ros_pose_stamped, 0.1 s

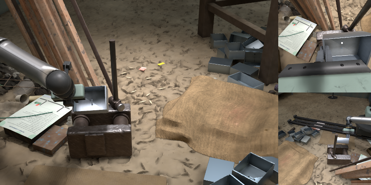R 502 -276 252, 68 14 -72, 25 -97 5, 4. Base. Camera -538 -801 951, 83 22 -51, 24 -97 -2
pose: {position: {x: 0.5016, y: -0.2762, z: 0.2516}, orientation: {x: -0.918, y: -0.128, z: -0.375, w: 0.023}}
gripper: {position: 0.0042}
base: {forward: 0.0000, left: 0.0000, turn_left: 0.000}

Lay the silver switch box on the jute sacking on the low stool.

pose: {position: {x: 0.5003, y: -0.2668, z: 0.2557}, orientation: {x: -0.938, y: -0.157, z: -0.309, w: 0.027}}
gripper: {position: 0.0003}
